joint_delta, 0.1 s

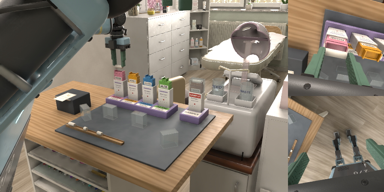R joints 154 -2 -83 55 -57 115 -112, 431 32 506, 0 0 -100, 0 -100 0, 110. L joints -35 106 49 35 103 -91 5, 372 792 200, 0 0 -100, 73 -69 0, 41. Torso joints 437. Base. Camera 288 -479 534, 14 92 -37, 99 -17 -4

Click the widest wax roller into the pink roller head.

L494498499504503506502489 B500500500
